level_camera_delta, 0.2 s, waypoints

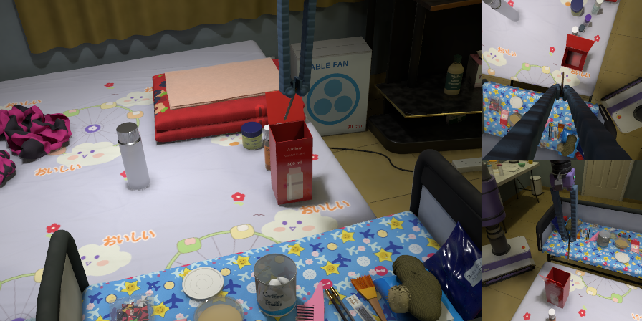R 94 680 1254, -5 99 -16, 95 9 30, 6. Camera 1016, -4 59 81, 100 7 0

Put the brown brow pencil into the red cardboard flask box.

R497522582495511491494
